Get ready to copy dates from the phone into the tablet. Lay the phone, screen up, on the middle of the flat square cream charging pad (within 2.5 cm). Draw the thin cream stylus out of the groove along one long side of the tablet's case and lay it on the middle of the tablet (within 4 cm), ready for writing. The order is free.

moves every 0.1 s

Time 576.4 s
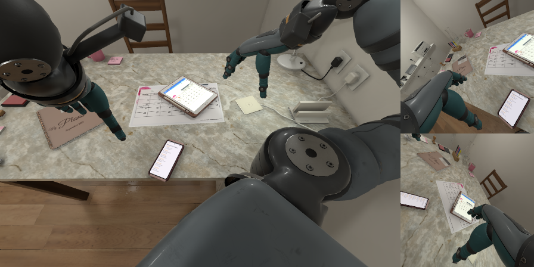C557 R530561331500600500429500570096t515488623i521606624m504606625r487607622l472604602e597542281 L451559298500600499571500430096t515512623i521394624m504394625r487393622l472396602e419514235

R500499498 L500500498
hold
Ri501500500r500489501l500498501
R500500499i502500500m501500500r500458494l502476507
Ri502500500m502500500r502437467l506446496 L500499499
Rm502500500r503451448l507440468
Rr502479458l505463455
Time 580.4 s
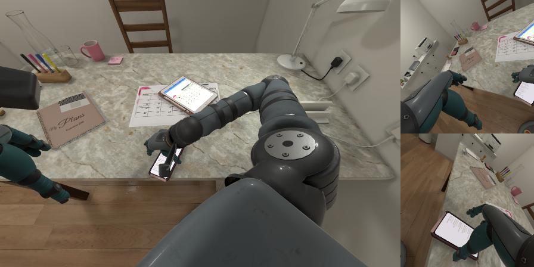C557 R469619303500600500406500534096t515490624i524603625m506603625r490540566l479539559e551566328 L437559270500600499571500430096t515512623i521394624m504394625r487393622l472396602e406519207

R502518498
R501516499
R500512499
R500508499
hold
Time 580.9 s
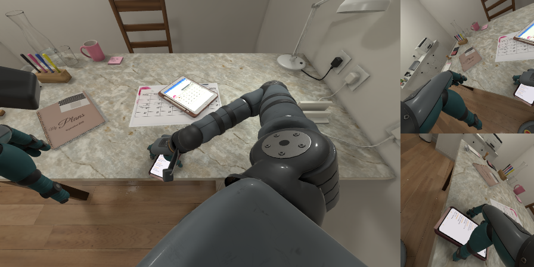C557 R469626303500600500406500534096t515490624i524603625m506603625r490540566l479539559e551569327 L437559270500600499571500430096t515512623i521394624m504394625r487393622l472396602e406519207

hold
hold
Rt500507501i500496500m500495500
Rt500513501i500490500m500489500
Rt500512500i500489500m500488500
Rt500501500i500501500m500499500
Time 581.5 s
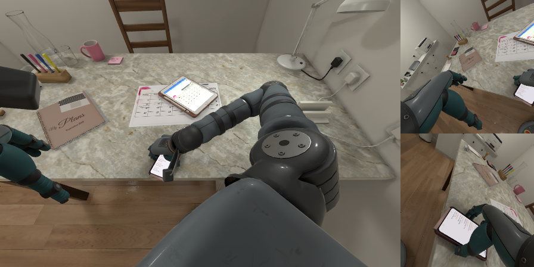C557 R469626303500600500406500534079t515500624i524594625m506594625r490540566l479539559e551569327 L437559270500600499571500430096t515512623i521394624m504394625r487393622l472396602e406519207

Rt500507501i500499501m500498500r500500498l500501499
R501500499t500516501i499494501m500495500r500500497l500500498
Rt500520501i499490501m500491500r500500497l501500497
Rr500500497l501500497
R500498499t501518500i500491501m500489500r500500497
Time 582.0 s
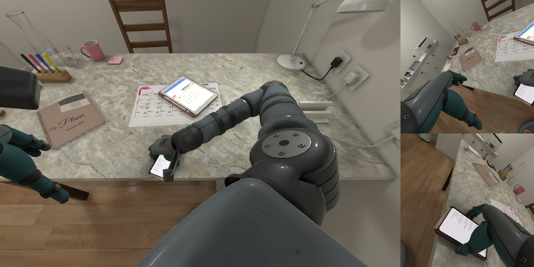C557 R469626303500600500406500534076t515503625i523594626m506594625r490540562l479539556e552569327 L437559270500600499571500430096t515512623i521394624m504394625r487393622l472396602e406519207

R500496499m500489499r500500497l500500498
R500491499r500500497l500500498
R500484499
R500480499m500490499r500501497l500501498
R500477499
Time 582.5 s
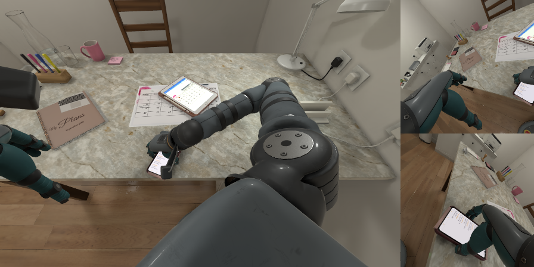C557 R469619303500600500406500534076t516503625i524594626m506594625r490540558l479540553e551567328 L437559270500600499571500430096t515512623i521394624m504394625r487393622l472396602e406519207

R500481499
R501491499t500518499r500501499l500501499
hold
hold
R500499499r499501499l500501499
R504497505500501500500
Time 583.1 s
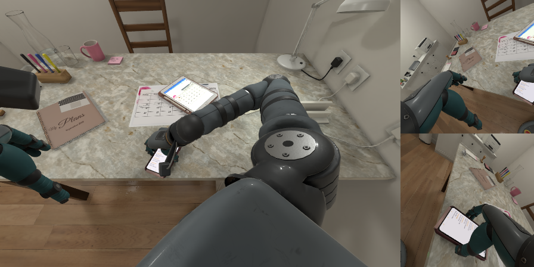C557 R469615303500600500406500534076t516503625i524594626m506594625r490542556l478541551e551565328 L437559270500600499571500430096t515512623i521394624m504394625r487393622l472396602e406519207

R513492517500502500500
R523490527500502500500
R530489533500503500500
R535490536500504500500
R537492535500505500500
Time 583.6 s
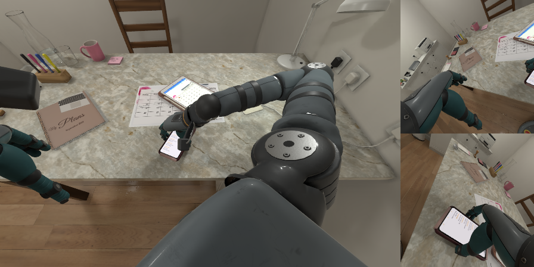C557 R482611318500600500408500539076t516503625i524594626m506594625r490542556l478542551e570552322 L437559270500600499571500430096t515512623i521394624m504394625r487393622l472396602e406519207

R538494533501505500500
R539495532501505500500
R540495531500505500500
R541496530500505500500e518482475
R541497530501505499500e516487477
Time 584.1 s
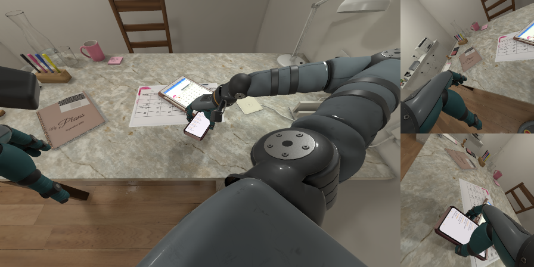C557 R504609337500600500412500548076t515503625i524594626m506594625r490542556l478542551e586539306 L437559270500600499571500430096t515512623i521394624m504394625r487393622l472396602e406519207

R541498530501504499500 L500500498e501498498
R542498529500504499500
R542498528500505500500
R542499528500505500500
R542500529500504500500
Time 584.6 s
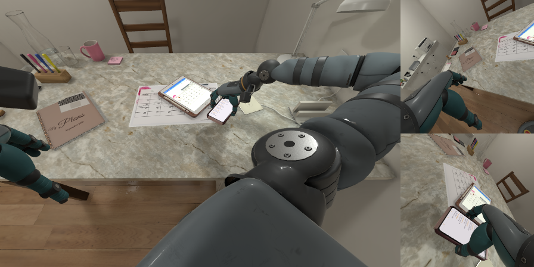C557 R527608353500600500417500556076t515503625i524594626m506594625r490542556l478542551e590534298 L437559270500600499571500430096t515512623i521394624m504394625r487393622l472396602e406518206

R542502529501504500500
R542504528501504499500
R541507527500504499500
R541510527500504499500
R536515524501503500500
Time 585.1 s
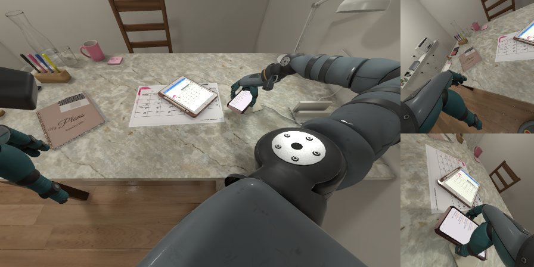C557 R549612370500600499422500562076t515503625i524594626m506594625r490542556l478542551e590540299 L437559270500600499571500430096t515512623i521394624m504394625r487393622l472396602e405518206

R529520519501502500500
R520520513501501499500
R510517506
R504513501
R501509499
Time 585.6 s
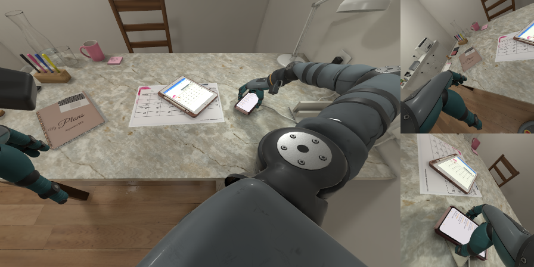C557 R558623377500600500423500563076t515503625i524594626m506593625r490542556l478542551e587545305 L436559270500600499571500430096t515512623i521394624m504394625r487393622l472396602e406519205

R500505499
hold
hold
hold
hold
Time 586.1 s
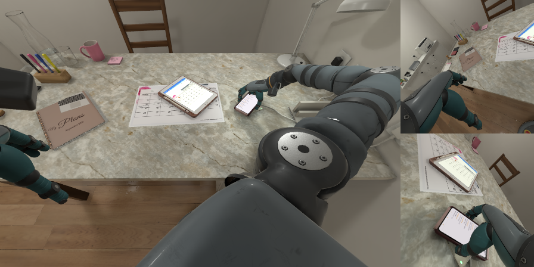C557 R559624376500600500423500564076t515503625i524593626m506593625r490542556l478542551e587546305 L436559270500600499571500430096t515512623i521394624m504394625r487393622l472396602e405518206

hold
R499498498
hold
hold
hold
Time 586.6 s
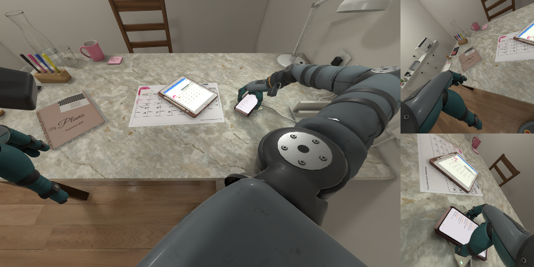C557 R559624376500600500423500564076t515503625i524593626m506593625r490542556l478542551e587545305 L436559270500600499571500430096t515512623i521394624m504394625r487393622l472396602e405518206

R500499498t500509500i500496500m500495500
Rt500499500i500499500m500499500
Ri500501500m500501500
R500499499t500499500i500502500m500502500
Rt500499500i500503500m500503500
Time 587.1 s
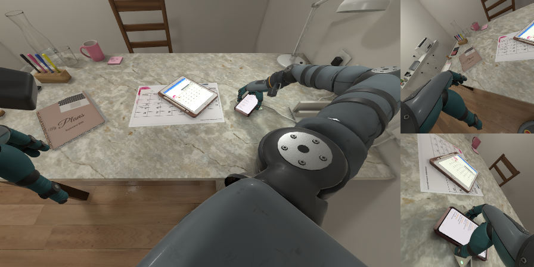C557 R559624376500600500423500564080t515500624i524595626m506595625r490542556l478542551e587545305 L436559270500600499571500430096t515512623i521394624m504394625r487393622l472396602e405518206

Rt500498500i500503500m500503500
Rt500493500i500504500m500506500r500500503l500499503
Ri500504500r500499504
Ri500502500r500498507l501498506
Rl501499503
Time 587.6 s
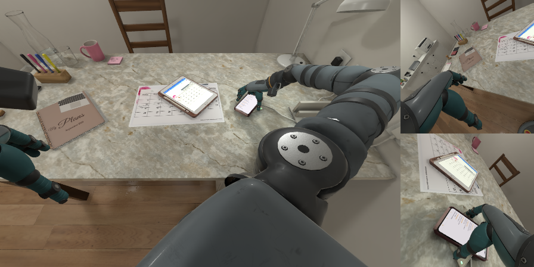C557 R559624376500600500423500564094t515493624i524601626m506601625r490541560l478540554e587546305 L436559270500600499571500430096t515512623i521394624m504394625r487393622l472396602e406518206

R500493498r500500504l500500503
R500483498r500500502l500500502
R500472499r500500502
R500463499
R500467498r500500501l501500501
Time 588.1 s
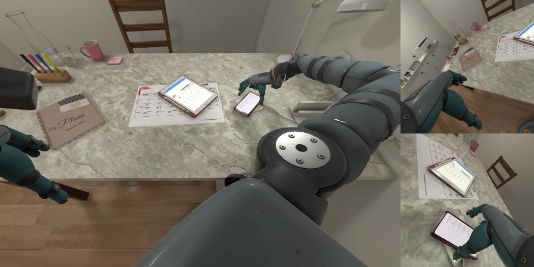C557 R559613376500600501423500564094t515492624i524601626m506601625r490540565l478540558e589543302 L437559270500600499571500430096t515512623i521394624m504394625r487393622l472396602e405518206

R500483498
hold
Rl500499501
hold
Ri499501500m500499500
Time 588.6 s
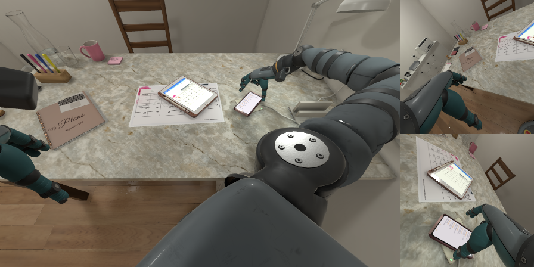C557 R559609376500600500423500564094t515492624i524601626m506601625r490540566l478539560e589542301 L436559270500600499571500430096t515512623i521394624m504394625r487393622l472396602e405518206

Rt500499500i497502499m499485499
Rt500497499i495503498m498458484
Rt500496499i493505498m499448461
Rt500497499m501464455
Ri497505498m501486468
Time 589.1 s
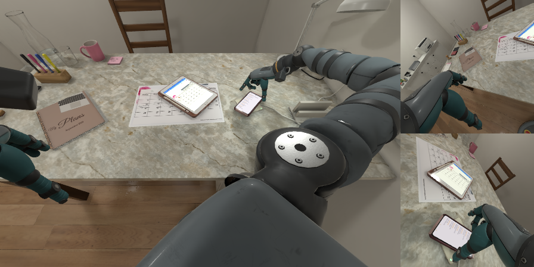C557 R559609376500600500423500564072t515489623i517604625m505547588r490540566l478539560e589542301 L436559270500600499571500430096t515512623i521394624m504394625r487393622l472396602e405518206

hold
Rm500499495
hold
hold
hold
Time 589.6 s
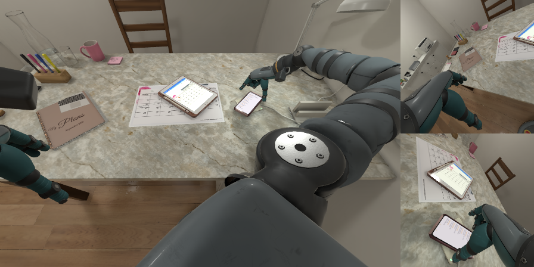C557 R559609376500600500423500564071t515488623i516604624m506544574r490540566l478539560e589542301 L436559270500600499571500430096t515512623i521394624m504394625r487393622l472396602e405518206

hold
R484499500499501500500t500505501i500499500
R467498501499502500500t500511501i500493501
R455498501499503499500t500514501i500489501
R449497501499503499500t500512496i500491499
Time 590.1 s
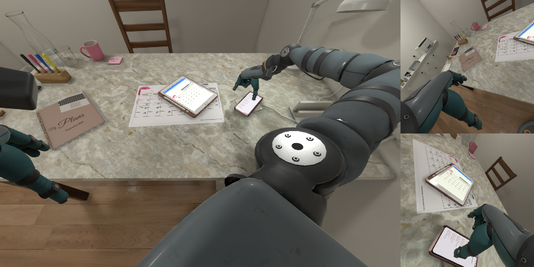C557 R546609377501600499424502565056t515499624i516595627m506544574r490540566l478539560e587541305 L436559270500600499571500430096t515512623i521394624m504394625r487393622l472396602e406519206

R446497502499503499500t500507497
R446497502499504499500t499504494i499496495
R446498502499505499500t499502498i499497496
R447498502499505499500t500504502i500494498l501500499
R447498502499504499500t500499500i500499497l501500500
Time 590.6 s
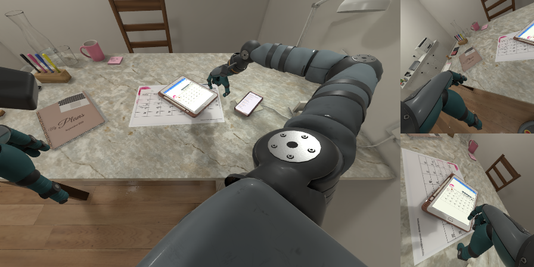C557 R517608378503600496430505571042t515508620i515586622m506544574r490540566l479539559e577546316 L437559270500600499571500430096t515512623i521394624m504394625r487393622l472396602e406518206

R446498502499504499500t500499499
R446500502499505499500t498499497i500502498e463514525
R447502502499505499500t500500499
R447503502499504498500t500500499
R447506502499504498500
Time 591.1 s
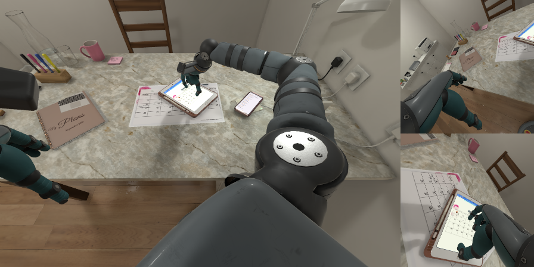C557 R488609380506600492436510576043t515507619i515586619m506544574r490540566l479539560e557554328 L437559270499600499571500430096t515512623i521394624m504394625r487393622l472396602e406518206

R448509502499504499500
R451513501499503499500
R459515501500503499500
R469515500
R480513500501501500500
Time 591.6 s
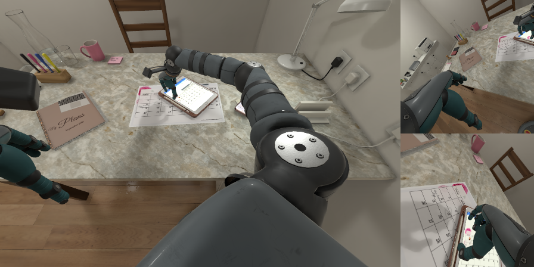C557 R464616381507599490441512579043t515508618i515586619m506544574r490540566l479539560e533560332 L437559270500600499571500430096t515512623i521394624m504394625r487393622l472396602e406518206

R489510499500501500500
R496505499
hold
hold
hold
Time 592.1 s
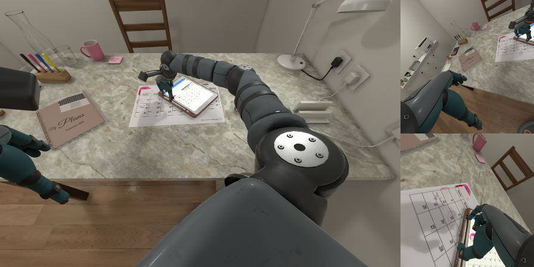C557 R460619381507599490441513580043t515508618i515586619m506544574r490540566l479539560e529561332 L437559270500600499571500430096t515512623i521394624m504394625r487393622l472396602e406518206

hold
R501503498
R503507498
R503508499
R502507499
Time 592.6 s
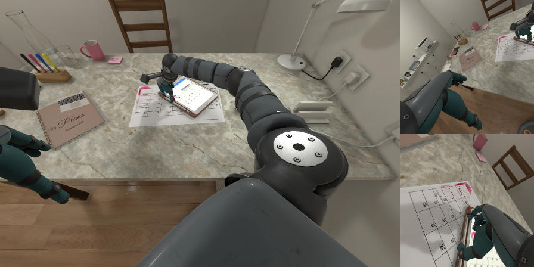C557 R461621381507599490441513580043t515508618i515586619m506544574r490540566l479539560e529562332 L437559270500600499571500430096t515512623i521394624m504394625r487393622l472396602e406518206

R500506499
R500504498
hold
hold
Ri500501501
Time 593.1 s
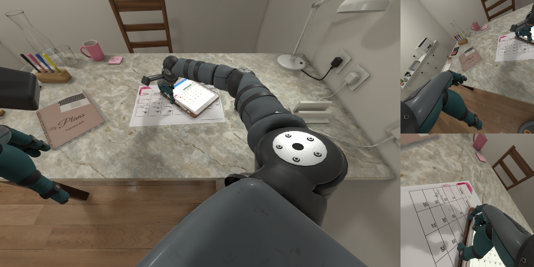C557 R461623382507599491441512580042t515508618i515585619m506544574r490540566l479539560e529563332 L437559270500600499571500430096t515512623i521394624m504394625r487393622l472396602e406518206

hold
R501502498i500502501
R501503498
hold
hold
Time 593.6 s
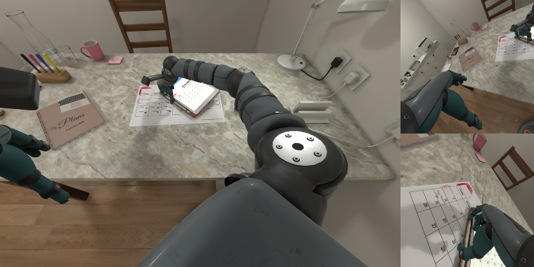C557 R461623382506599491441511580043t515508618i515586619m506544574r490540566l479539560e529563332 L437559270500600499571500430096t515512623i521394624m504394625r487393622l472396602e406518206

hold
hold
hold
hold
R502504498
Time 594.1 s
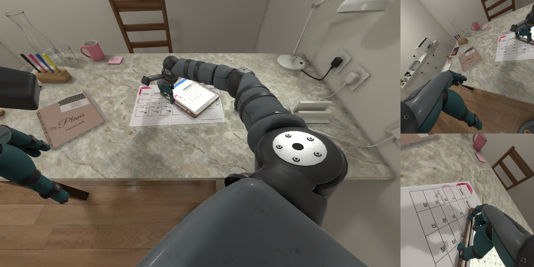C557 R461623382506599491441511580043t515507618i515586619m506544574r490540566l479539560e529563332 L437559270500600499571500430096t515512623i521394624m504394625r487393622l472396602e406518207

hold
hold
hold
R502505497i500501500
Ri500501501
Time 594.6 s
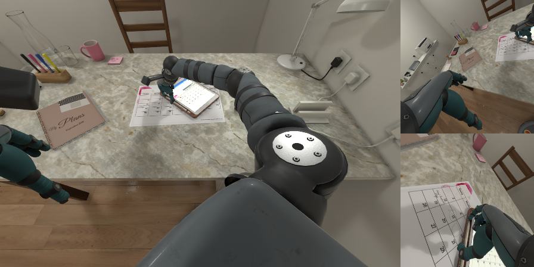C557 R461623382506599491441511580043t515507618i515586619m506544574r490540566l479539560e529563332 L437559270500600499571500430096t515512623i521394624m504394625r487393622l472396602e406518207

hold
hold
R502502497
R502499497
R502496498e497495501
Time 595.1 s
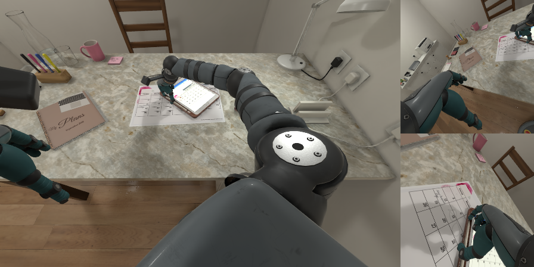C557 R461623382507599491441511580043t515507618i515587620m506544574r490540566l479539560e529563332 L437559270500600499571500430096t515512623i521394624m504394625r487393622l472396602e406518206

R502495498
R503495498500502500500i500499500
R505496498500504500500
R504498498500503500500
hold
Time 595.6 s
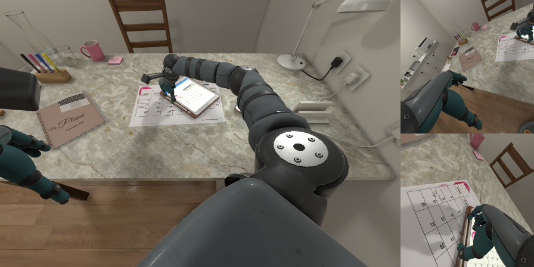C557 R463621381507599490444512582043t515507618i515586620m506544574r490540566l479539560e531561332 L437559270500600499571500430096t515512623i521394624m504394625r487393622l472396602e406518206

hold
hold
R502500498
R503500498
R503501498
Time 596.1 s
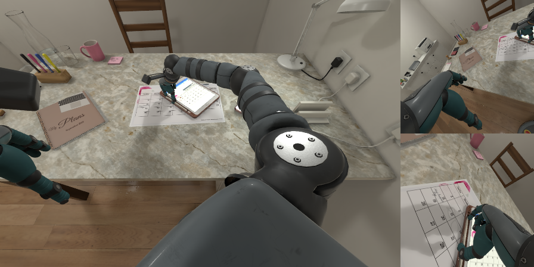C557 R463622381507599490444512582043t515507618i515586620m506544574r490540566l479539560e532561332 L437559270500600499571500430096t515512623i521394624m504394625r487393622l472396602e406518206

R501503498
R500503498
R500502498
R500501499
R501501499
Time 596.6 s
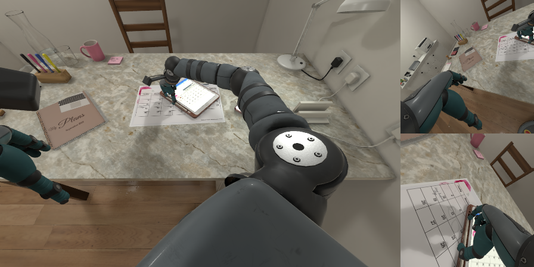C557 R463623381507599490444512582043t515507618i515586620m506544574r490540566l479539560e532562332 L437559270500600499571500430096t515512623i521394624m504394625r487393622l472396602e406518206

hold
Ri500500499
hold
hold
hold
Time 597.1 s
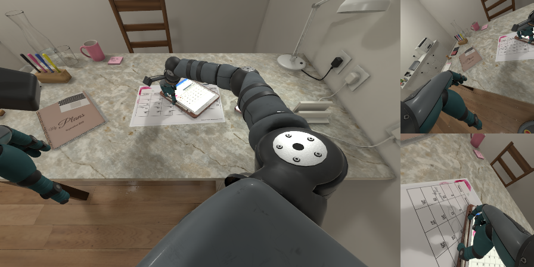C557 R464623381507599490444512582043t515507618i515586619m506544574r490540566l479539560e532562332 L437559270500600499571500430096t515512623i521394624m504394625r487393622l472396602e406518206

hold
Ri500500501
hold
hold
R501500499
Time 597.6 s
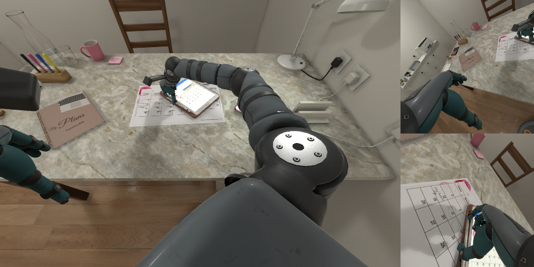C557 R464623381507599490444512582043t515507618i515586619m506544574r490540566l479539560e532562332 L437559270500600499571500430096t515512623i521394624m504394625r487393622l472396602e406518206

hold
hold
R501501498
R502501498
R503501497
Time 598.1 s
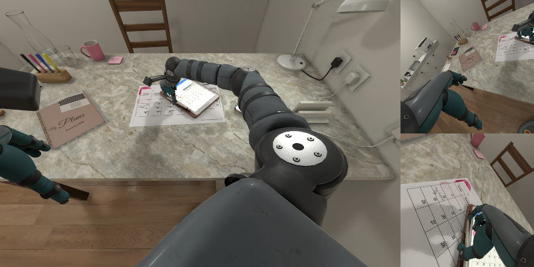C557 R464623381507599490444512582043t515507618i515586620m506544574r490540566l479539560e532562332 L437559270500600499571500430096t515512623i521394624m504394625r487393622l472396602e406518206

R503500496
R504499495
R505499494
R505500494
R504500495
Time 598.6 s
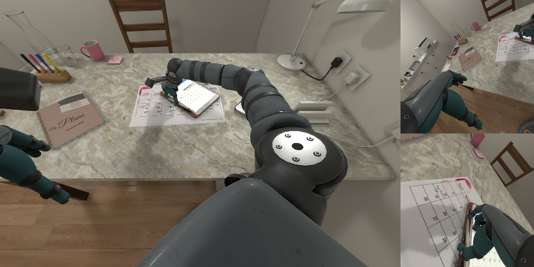C557 R466623379507599490444512582043t515507618i515587620m506544574r490540566l479539560e535562332 L437559270500600499571500430096t515512623i521394624m504394625r487393622l472396602e406518206

hold
Ri499499499
hold
hold
hold
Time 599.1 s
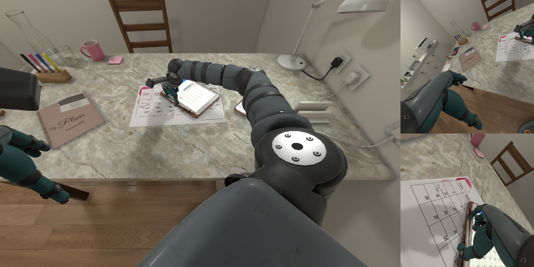C557 R466623379507599490444512582043t515507618i515586619m506544574r490540566l479539560e536562332 L437559270500600499571500430096t515512623i521394624m504394625r487393622l472396602e406518206

Ri500500501
Rt500501498i500498497
R501495499t501507490i501493489
R501489498500501500500t502512489i502489490
R501486498501505501500t502511492i502489494
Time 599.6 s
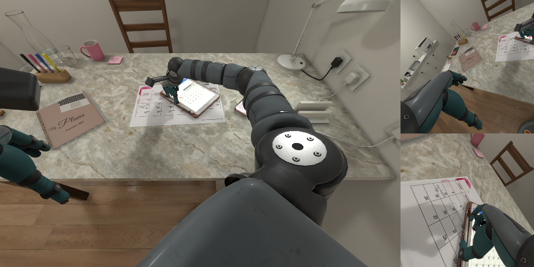C557 R467622378507599490445512582031t516515610i516578609m506544574r490540566l479539560e536561332 L437559270500600499571500430096t515512623i521394624m504394625r487393622l472396602e406518206

R503489497502510501500t501509496i501490498
R505492496503517501500t501509499i501490500
R508494495504523501500t501509500i501495500
R510496493504526501500t501506500i501495500
R510498492504528502500t500505500i500495500e495500501
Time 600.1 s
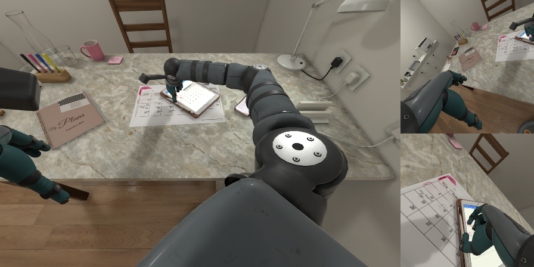C557 R470618377502600494476506597011t517529607i518565608m506544574r490540566l479539560e539561332 L437559270500600499571500430096t515512623i521394624m504394625r487393622l472396602e406518206

R509499493505530502500t499496499i500497499
R509500493505530502500t500496500
R509502493505530502500t500501500i500499500
R509504493505530502500
R508505494504528501500t500505500
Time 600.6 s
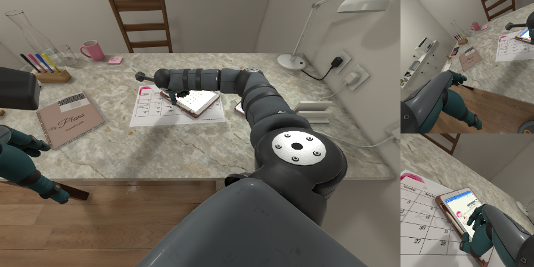C557 R475618374497600504532497595009t517530607i518563608m506544574r490540566l479539560e534563332 L437559270500600499571500430096t515512623i521394624m504394625r487393622l472396602e406518206

R507507495504526501500t501503498i501496498
R505507496504522501500t501500500i500499500
R503506496503517501500t500500499i500498499
R502503497501510501500t500504498i500495498m501500498r500500498l500501498
Rt500501500i500501500m500500501r500500501l500501500e495498500
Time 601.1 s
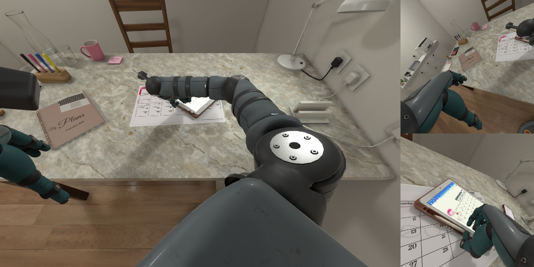C557 R477622373498599511564493577004t518533605i518559607m506544573r490540565l479539559e527567330 L437559270500600499571500430096t515512623i521394624m504394625r487393622l472396602e406518206

Rt500500501i500502501r500500501l500500501
hold
R500500499
R501504499
R502508498
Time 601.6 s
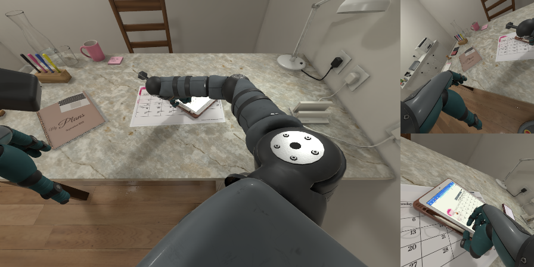C557 R477623373497599511564493577005t518533606i518561608m506544575r490540566l479539560e527567330 L437559270500600499571500430096t515512623i521394624m504394625r487393622l472396602e406518206

R502510498
R501510498
R501508498
R501505499
hold
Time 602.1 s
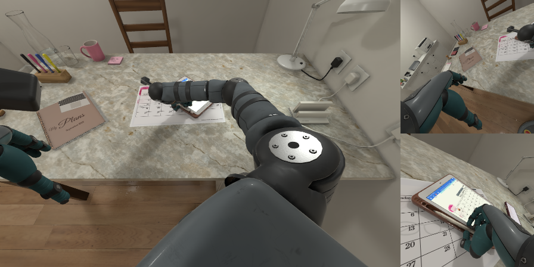C557 R478627373498599511564493577004t518533606i519560607m506544575r490540566l479539560e527569330 L437559270500600499571500430096t515512623i521394624m504394625r487393622l472396602e406518206

hold
R500500499
hold
Rt500501500i500499500
Rt500505500i500495500
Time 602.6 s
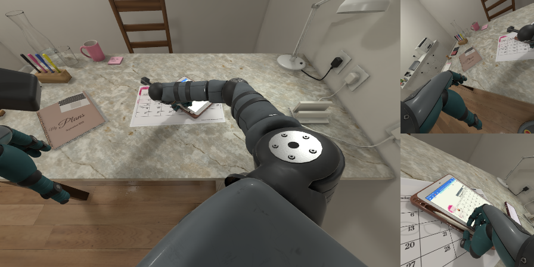C557 R478628373498599511564493577004t518533606i518561607m506544575r490540566l479539560e527569330 L437559270500600499571500430096t515512623i521394624m504394625r487393622l472396602e406518206

hold
Ri500496500
Rt500497500i501496501
Ri500500501
Rt500501499i500498499m500500499r500500499l500500499
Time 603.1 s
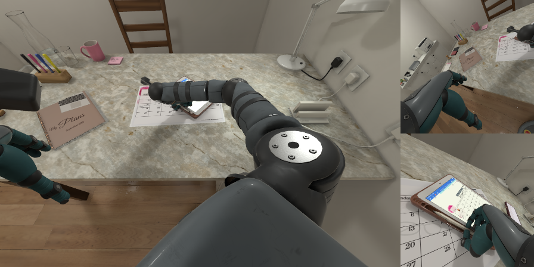C557 R478628373498599511564493577000t518534606i519555608m506543574r490540566l479539560e527569330 L437559270500600499571500430096t515512623i521394624m504394625r487393622l472396602e406518206

Rt500504498i500497498m500500497r500500497l500500497
Rt500505498l501500497
Ri501496498m500500497r500500497
Rt501505498i501495498m500500497r500500497l501501498
R501498499t501506497m500500497l501500498
